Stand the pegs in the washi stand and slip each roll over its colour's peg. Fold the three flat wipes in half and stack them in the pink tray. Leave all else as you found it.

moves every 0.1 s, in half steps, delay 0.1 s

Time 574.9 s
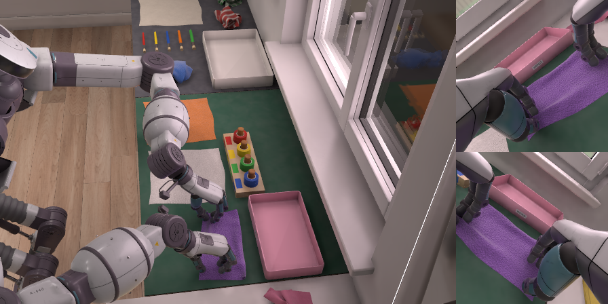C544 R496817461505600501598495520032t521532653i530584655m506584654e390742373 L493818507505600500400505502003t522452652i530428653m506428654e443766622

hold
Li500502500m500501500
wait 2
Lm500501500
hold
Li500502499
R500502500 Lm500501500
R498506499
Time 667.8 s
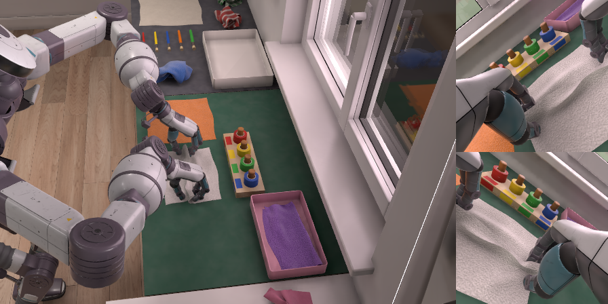C544 R476818529499600500598501522018t521538653i530577654m506578654e436735412 L469818580500600500400500499016t521460653i530424654m506423655e396755687

R506498502t500497500i500504500m500503500
R506498502t500495500i500506500m500505500
R506496502m500505500
R508498502i500503500
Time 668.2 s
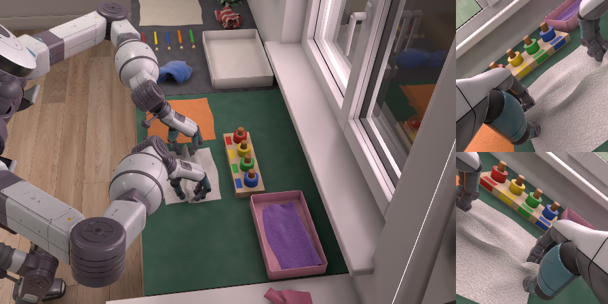C544 R477818530499600500598501522028t521534653i530582654m506582654e436734413 L469818580500600500400500499016t521460653i530424654m506423654e396755687

R508500502
R506502502
R506502502
R504502501
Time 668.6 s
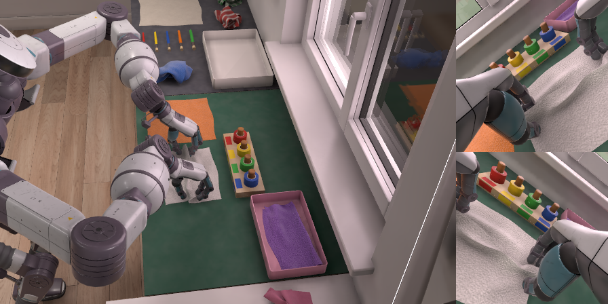C544 R479818530499600500598501522030t521534653i530583654m506584654e436735413 L469818580500600500400500499016t521460653i530424654m506423654e396755687

R502504501
R502504501
hold
Rt500499501
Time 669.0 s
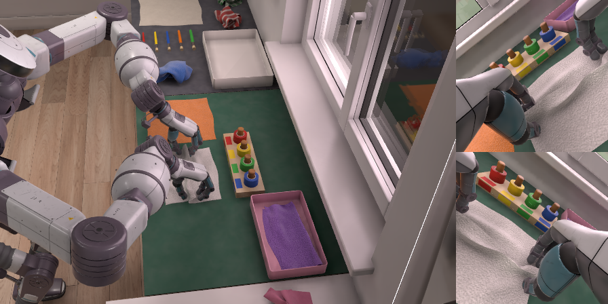C544 R479818530499600500598501522029t521533653i530583654m506583654e436735413 L469818580500600500400500499016t521460653i530424654m506423654e396755687

Rm500500501
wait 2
R498502499t501502500i500499500m500498500
R496504499t500503500i500496500m500496500
R492504498t501504499i500498500m500498499
R490504497t501509498i500496499m500496499
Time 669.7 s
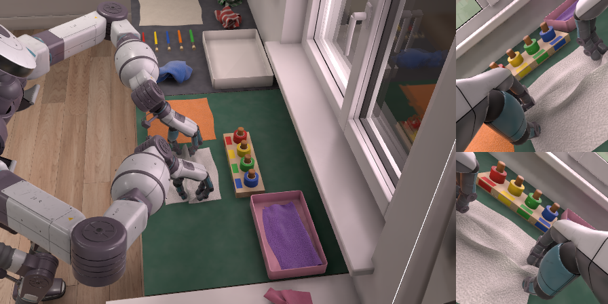C544 R478818530500600500597500522025t521536653i530580654m506582655e436735413 L469818580500600500400500499016t521460653i530424654m506423654e396755687

R492504498t501512497i500494498m500495498
R494504498
hold
Ri500498500
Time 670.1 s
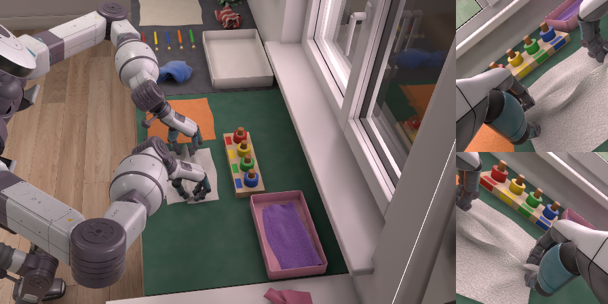C544 R477819530499600500598501522009t522547650i530576653m506577653e436735413 L469818580500600500400500499016t521460653i530424654m506423654e396755687

Rm500499500
hold
Rt500498501i500500501m500499501
Lt500500499m500501500
Rt500502500i500497499m500498500 Lt500496499i500503500m500503500
Rt500505499i500496499m500497499 Lt501492498i500506499m500504499
Lt501491497i500506498m500504498
Lt501493498i500505498m500504498
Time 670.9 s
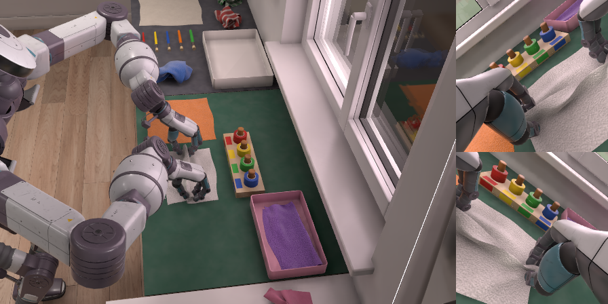C544 R477819530500600500598501522006t522548651i530574653m506576653e436735413 L469818580500600500400500499008t522455652i530429653m506425654e396755687

Rt500503499i500497499 Li500503499m500503499
Rm500498500
hold
Lt500497499m500501500
Ri500496499
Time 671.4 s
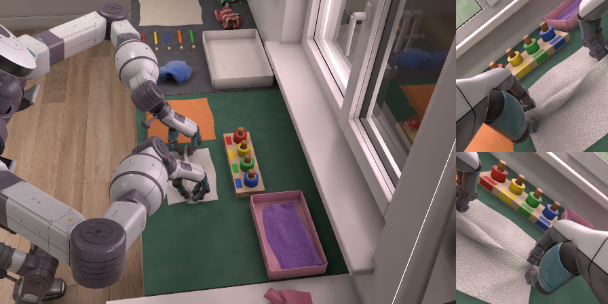C544 R477819530500600500598501522004t522549650i530573653m506574653e436735413 L469819580500600500400500499002t523452651i530431653m506428653e396755687

R498502499
Rt501503500 Lm500501500
L500502500
Rm500498500
Rt501504499
Ri499495499
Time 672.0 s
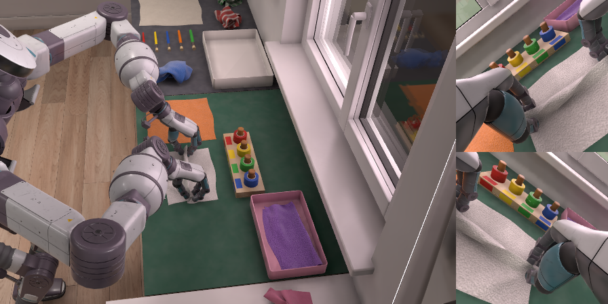C544 R477818530500600500598500522003t522550651i530573653m506573653e436735412 L469819580500600500400500499001t523451650i530431653m506428653e396755687

Rm500498499
R500504500
Rt501504499i500495499
R498504499 Li500503500
hold
Rt501504499i500494498m500498500 Lt500497500
Lt500496499m500502499
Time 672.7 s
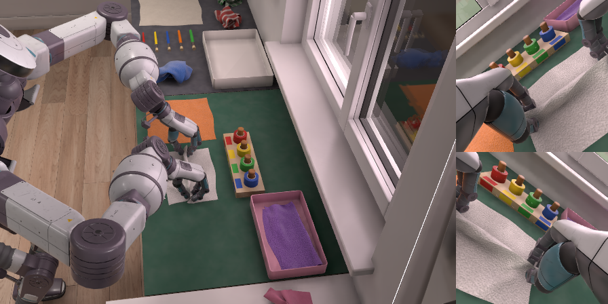C544 R477818530500600500598500522000t522551651i530572654m506570653e436735412 L469819580500600500400500499001t523451651i530431653m506429653e396755687

Rt501505499i500493498 Lt500494499i499504499
Rt501507498i500493498m500498499 Lt500493498m500503499
Li500505498
R500504500i500492498m500497500 Lt500493498i500506498
R500502500 L501500502m500502500
Rm500497499
Rt501508498i499492498 Lt500493498
Rm500497499 Lt500492498i500507498m500502500
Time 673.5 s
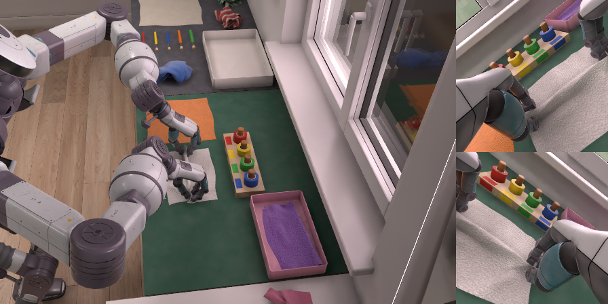C544 R477818530500600500598500522000t522552652i530571655m506569654e436735412 L469818580500600499400500499000t523450651i530431654m506432653e396755687

R498500499i499492497 L500500500
Rt501509497i500491497m500496499
Lt500491497i499508497m500502499
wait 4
R500494500e501490504 L500494500
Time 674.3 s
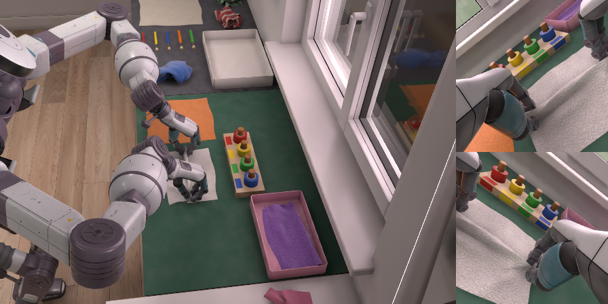C544 R477818530499600500598501522000t521552652i530571655m505569654e436735412 L469818580500600500400500499000t522450652i529431654m506433653e396755687

R500488500 L500488500
R500484500 L500484500e502486499
R500484500 L500484500
R502482501 L500482500
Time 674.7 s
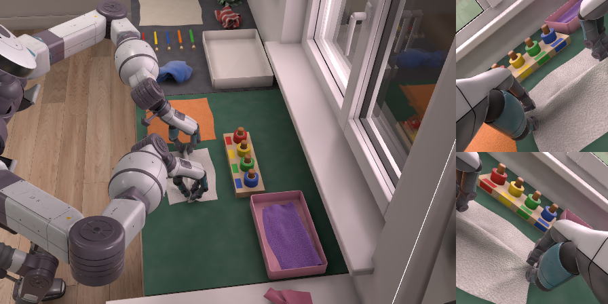C544 R477815530499600500598501522000t521552652i530571655m505569654e435733412 L469815580500600500400500499000t522450652i529431654m506434652e396753687

R502482501 L500482500
R500482500 L500482500
R500484500 L500484500
R500484500 L500484500
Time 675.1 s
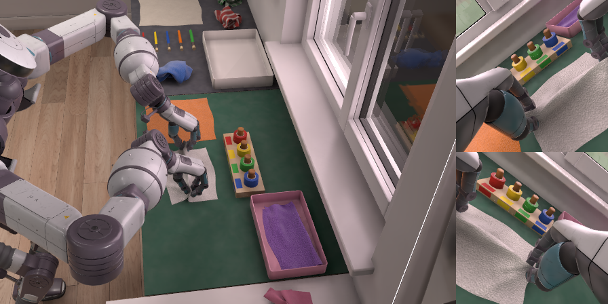C544 R477811530499600500598501522000t521552652i530571655m505569654e435731412 L469812580500600500400500499000t522450652i529431654m506434652e396751687

R500486500 L500486500
R500492500 L500492500
hold
hold
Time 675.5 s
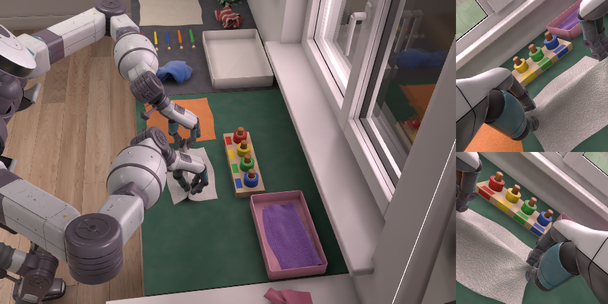C544 R477810530499600500598501522000t521552652i530571655m505569654e435730412 L469810580500600500400500499000t522450652i529431654m506434652e396751687

hold
R500490500e499488502 L500490500
R500478500e496482499 L500478500e502484499
R500462500e493478496 L499464502e500482500
R500452500e491474495 L500452500e500478500
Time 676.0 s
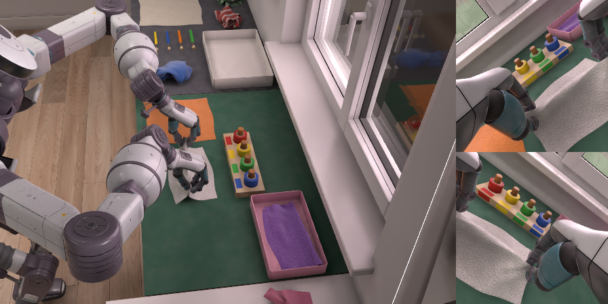C544 R477805530500600500597500522000t521552652i530571655m505569654e434727411 L469805580501600500400501499000t522450652i529431654m506434652e396748687

R501450498500498500500e491474495 L498450499500498500500e502476499
R503446497e490472491 L503446497e508472494
R507448490e485474487 L505448489
R510452480501500498500e479478479 L508452480
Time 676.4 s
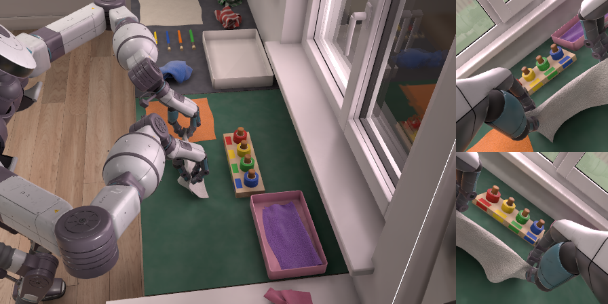C544 R478794529500600500597500523000t521552652i530571655m505569654e432722410 L469794579501600500400501498000t522450652i529431654m506434652e397743686

R516460469e475484473 L514458469
R521468460 L518468462
R522478455 L520478454501498498500
R523486453500498500500 L523486453
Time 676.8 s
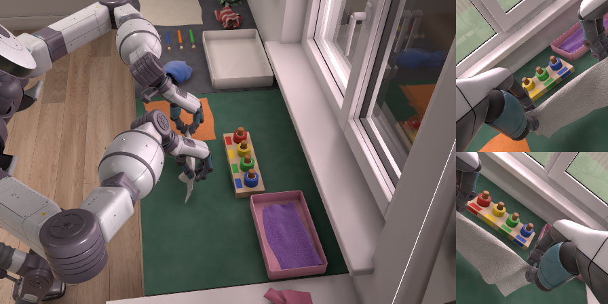C544 R482787521501600500597499523000t521552652i530571655m505569654e426720403 L473787571501600500400501498000t522450652i529431654m506434652e406740680

R523490451 L522490450
R525490451e468498467 L522490450
R525490451 L523490451e545490455
R525488451 L523490453e541484456
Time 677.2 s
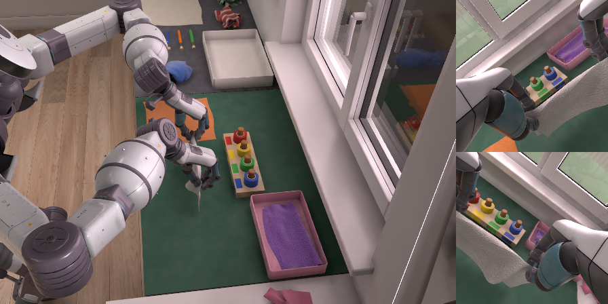C544 R487785511501600500597499524000t521552652i530571655m505569654e419720396 L478785561501600500400501497000t522450652i529431654m506434652e416739671

R525490451 L523490453
R525494451501498498500 L525492451500498500500
R527498454 L527496452
R529496452 L529496452
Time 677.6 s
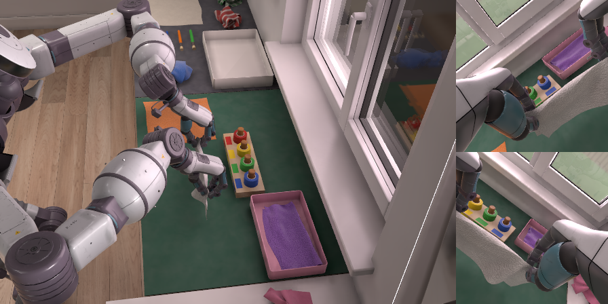C544 R492783500501600501597499525000t521552652i530571655m505569654e414722390 L483783550501600500400501496000t522450652i529431654m506434652e425737661

R529496454 L529496454499500498500e532496456
R531498455 L528498456e530496457
R531500455 L530500457e528496456
R531500453501500498500 L532500456e529498452
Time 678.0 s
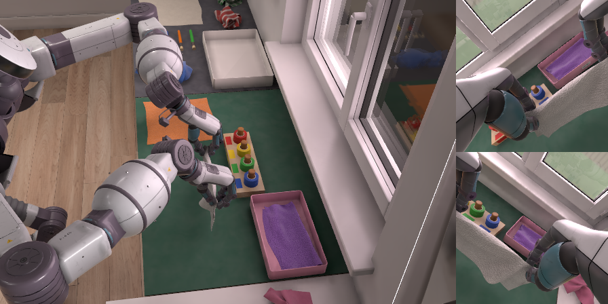C544 R499782491501600501597499525000t521552652i530571655m505569654e410724387 L490783541502600500400502496000t522450652i529431654m506434652e431737652

R531500453 L531500455501498498500e529500454
R531502455 L529502454e527500454
R531498455 L531498455e524498455
R531500455 L531500455e522496456
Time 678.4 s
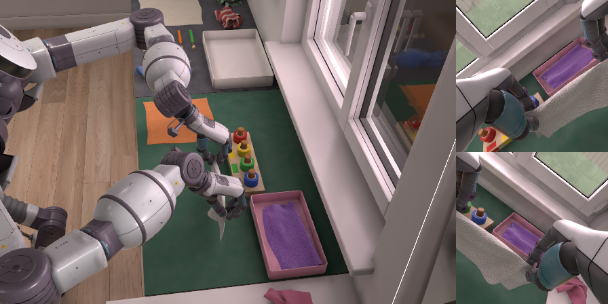C544 R506782481502600501597498525000t521552652i530571655m505569654e406726384 L497782531502600500400502495000t522450652i529431654m506434652e437736642

R531502455501498498500 L531502455499500498500
R532500456 L532500456
R531502453 L532502457
R531498455 L531500455
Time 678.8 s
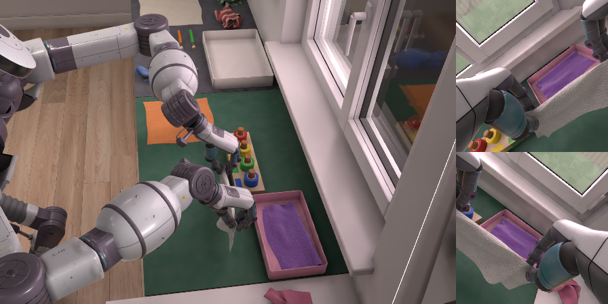C544 R513783471502600501597497526000t521552652i530571655m505569654e404727382 L504783521503600500400503495000t522450652i529431654m506434652e442737632

R528500456e493500496 L528500456
R527500460 L526500462e515496459
R522500469499500498500 L521500471e510492467
R515498479i499491497 L515498479
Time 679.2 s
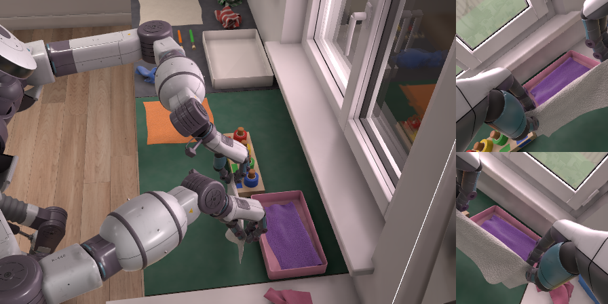C544 R518783463503600501596497526000t521552652i530571655m505569654e403727382 L509783513503600500400503495000t522450652i529431654m506434652e445736623

hold
R502500499 L501500498
hold
hold
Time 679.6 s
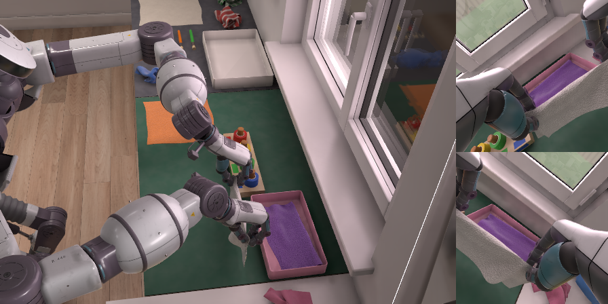C544 R519783461503600501596497526000t521551652i530571655m505569654e403727382 L510783512503600500400503495000t522450652i529431654m506434652e446736622

hold
hold
hold
hold
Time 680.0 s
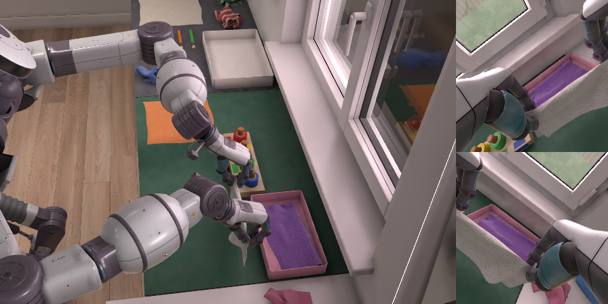C544 R519783461503600501596497526000t521551652i530571655m505569654e403727382 L510783512503600500400503495000t522450652i529431654m506434652e446736622

hold
hold
hold
hold
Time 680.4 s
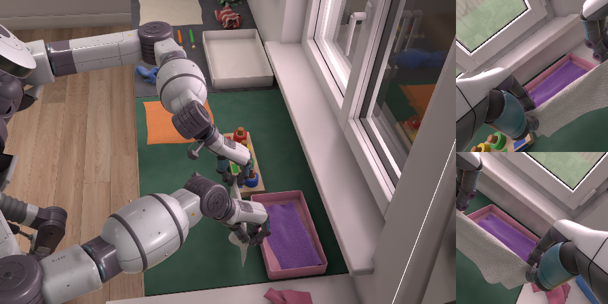C544 R519783461503600501596497526000t521551652i530571655m505569654e403727382 L510783512503600500400503495000t522450652i529431654m506434652e446736622

hold
R506496502 L508500502
R516492503 L516498503501498498500
R524488505 L522498503
R526486504500498500500 L526498504
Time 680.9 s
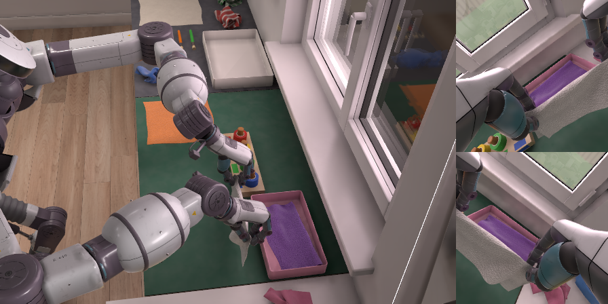C544 R522781462503600501596496526000t521551652i530571655m505569654e406727383 L512782512504600500400504494000t522450652i529431654m506434652e446736621

R528486504 L530498505501500498500
R528486504501500498500 L530498505
R527486506 L528498504501500498500
R528486504501500498500 L527498506e501494496
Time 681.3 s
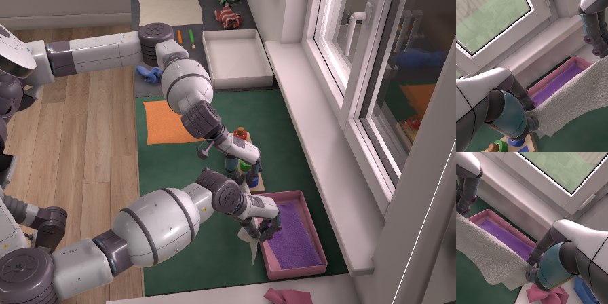C544 R527778463504600501596496527000t521551652i530571655m505569654e410726386 L519782513504600501400504494000t522450652i529431654m506434652e446737619

R530488505 L528498504501500498500
R530492505501500498500e518492516 L528500504
R532496506e518494516 L528500504499500498500
R532498506501500498500e518496516 L528502504
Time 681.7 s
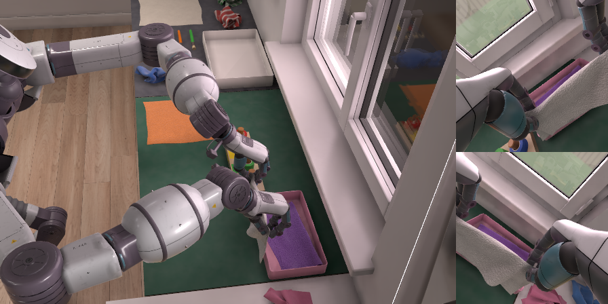C544 R534776464505600501596495527000t521551652i530571655m505568654e414725390 L525781514505600501400505494000t522450652i529431654m506434652e447736618

R532502506 L528504504501500498500
R532500506 L528502504
R530502503501500498500 L528504504501500498500
R530502503 L529504507
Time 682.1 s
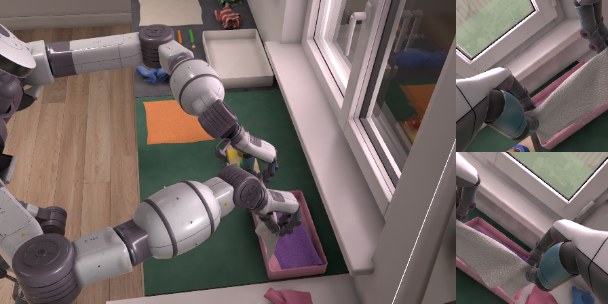C544 R541776465505600502596495527000t521551652i530571655m505568654e418725394 L531782515506600501400506494000t522450652i529431654m506434652e447736616

R530504505 L525508506499500498500
R530506505501500498500 L522514505
R524514505 L514524502501500498500
R514524502501500496500e508506507 L508528500501500496500
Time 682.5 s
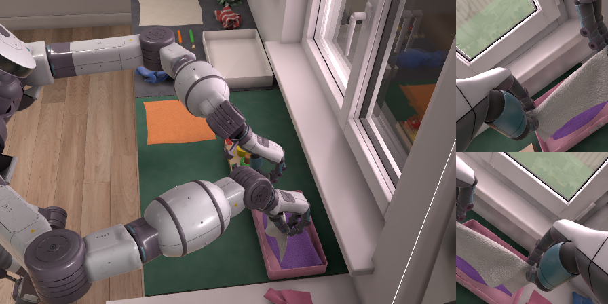C544 R547777466506600502596494527000t521551652i530571655m505568654e422726398 L536784516507600500400507494000t522450652i529431654m506434652e448739615

R504530499e501508498 L502528501
R499530498e497508495 L498528499e498508506
R496528499501500498500 L498524499
R496522499 L498518499501500498500
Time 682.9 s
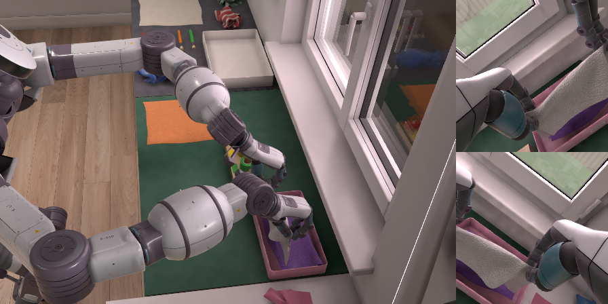C544 R548784467507600503596492527000t521551652i530571655m505568654e422728397 L537790516509600501401509494000t522450652i529431654m506434652e448741615

R496514499 L498512501
hold
R500498500
hold
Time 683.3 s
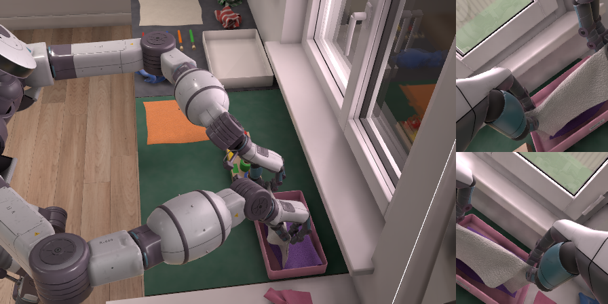C544 R548786466508600503596492527000t521551652i530571655m505568654e422729397 L536792516509600501401509494000t522450652i529431654m506434652e447742616

hold
hold
hold
L500500500
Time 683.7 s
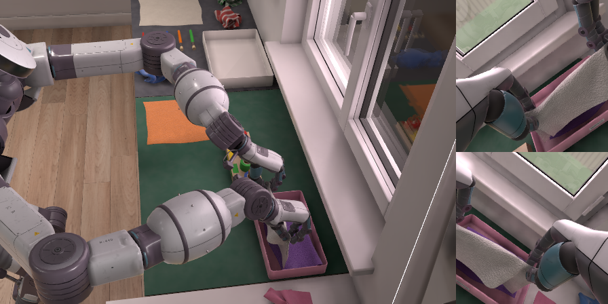C544 R548786466508600503596492527000t521551652i530571655m505568654e422729397 L536792516509600501401509494000t522450652i529431654m506434652e447742616

hold
R500500500
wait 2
R504504501
R510510501499500498500 L502502501
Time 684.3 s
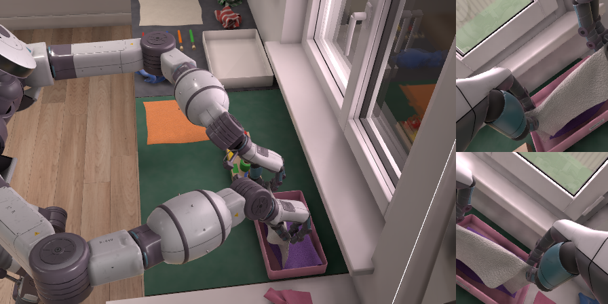C544 R548786467508600503596492527000t521551652i530571655m505568654e422729397 L536792516509600501401509494000t522450652i529431654m506434652e447742616

R512514502
R511516499 L502502499
R510516501 L502502499
R508516500501500498500 L502502499
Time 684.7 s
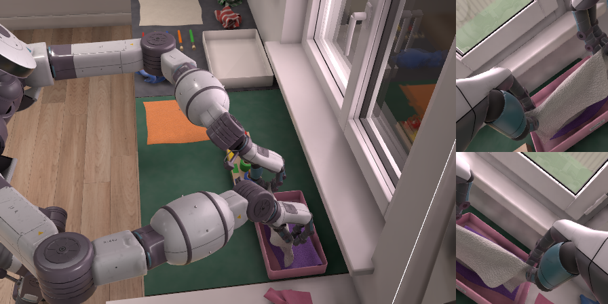C544 R551789467509600502596491527000t521551652i530571655m505569654e424730398 L537793516509600501401509494000t522450652i529431654m506434652e448742615

R504516501 L502502501
R502516501 L502502501
R500518500
R498518499 L502500501
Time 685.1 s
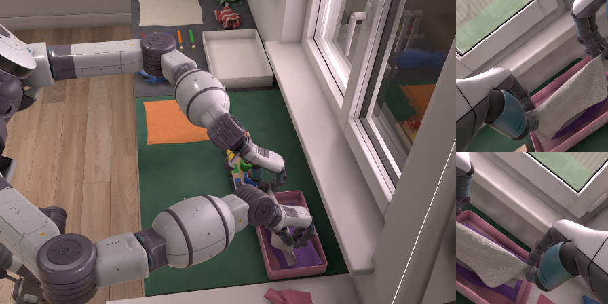C544 R551793467509600502596490527000t521551652i530571655m505569654e424732399 L537793516509600501401509494000t522450652i529431654m506434652e448743615

R498518499 L502500501499500498500
R498518499501500498500e497500497
R498518501 L502502501
R496514499
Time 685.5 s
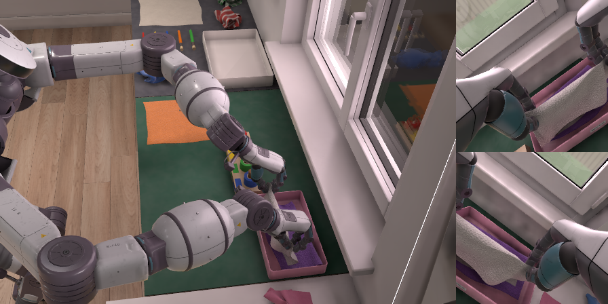C544 R551797467510599503596489527000t521551652i530571655m505569654e424733398 L538793516510599500401510494000t522450652i529431654m506434652e448743616

R498510499
hold
R500500500
hold
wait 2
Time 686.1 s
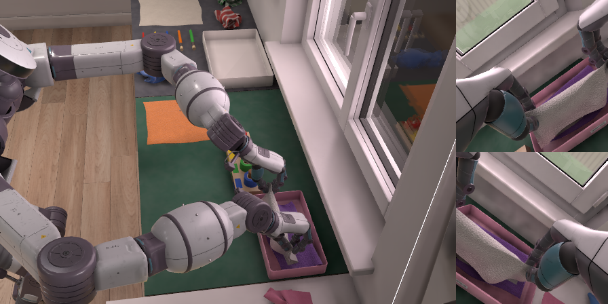C544 R551798467510599503596489527000t521551652i530571655m505569654e424733398 L538793516510599500401510494000t522450652i529431654m506434652e448743616

R500492500
R498484499 L498498499
R498478499
R496476499 L498496499
R498474499 L500496500
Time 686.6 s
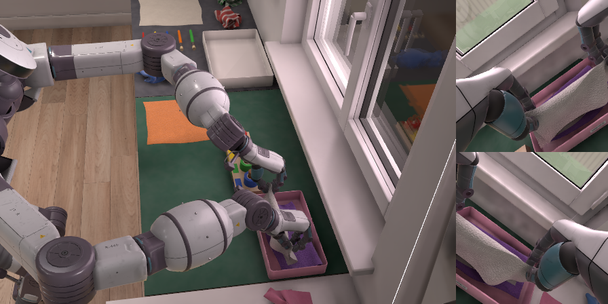C544 R550795467510599503596489527000t521551652i530571655m505569654e423732397 L537793516510599500401510494000t522450652i529431654m506434652e448743616

R499474498 L500496500501502498500
R498474499
R498474499 L498496501
R496476499
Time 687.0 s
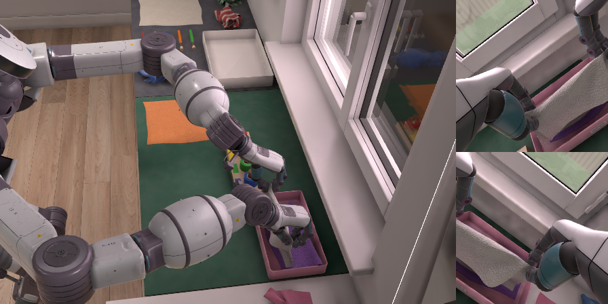C544 R550789467510599503596489527000t521551652i530571655m505569654e422730397 L537792516511599501401511495000t522450652i529431654m506434652e447743616

R492478498e495486496 L498496499
R484486497e486486490 L498498499502500501500
R478492495 L498498499
R478496495 L498500499
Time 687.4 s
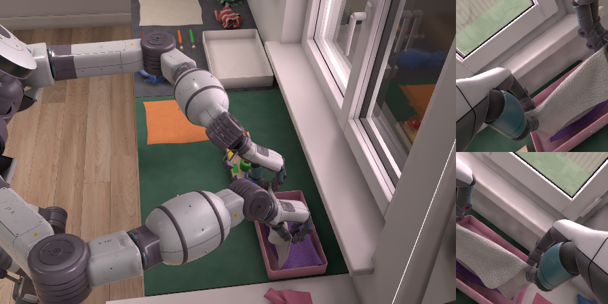C544 R547785466510599503596489527000t521551652i530571655m505568654e420728395 L537791516511599501401511495000t522450652i529431654m506434652e448742616

R482498497502502501500
R490500497 L498500501
L499500502
R502506501
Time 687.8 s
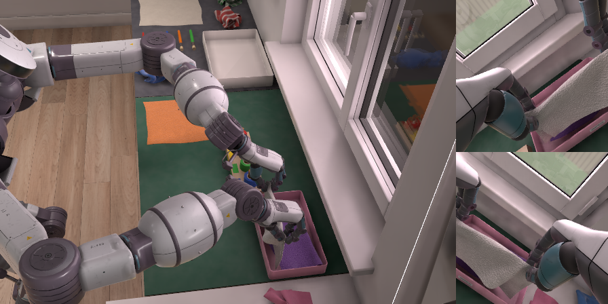C544 R544785465510599503596489526000t521551652i530571655m505568654e418729393 L536791516511599501401511495000t522450652i529431654m506434652e447742616

R504512501 L500502500
R504514501 L500502500
R506514500 L500504500
R508514500
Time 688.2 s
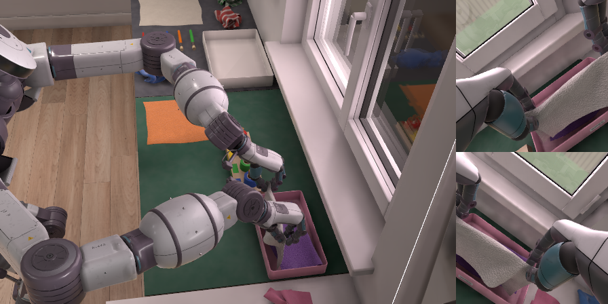C544 R545787465510599503596489526000t521551652i530571655m505568654e419730394 L537792516511599501401511495000t522450652i529431654m506434652e447743616

R508514502 L500502500
R506514502 L500502500
R504514499
R502516499 L500502500
